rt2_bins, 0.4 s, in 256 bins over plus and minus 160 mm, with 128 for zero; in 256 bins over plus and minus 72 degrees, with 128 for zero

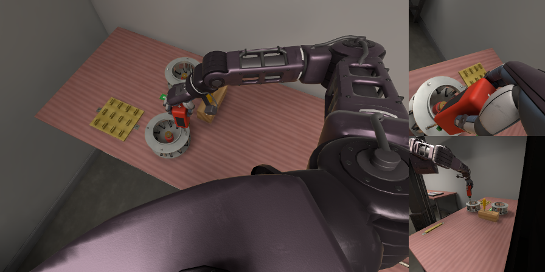R 409 -54 281, 2 1 -100, 38 92 2, 35, tips 19 16 104, 17 64 106, 3 63 105, -11 61 102, -23 59 92. Base. Head -20 67. Camera 107 -23 787, 37 -13 -92, -34 -94 0

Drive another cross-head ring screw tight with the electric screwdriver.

0 129 128 130 128 128 141 192 125 127 129 128 127 128 128 128 128 128 127 128 128 128 128 128 128 128 128 128
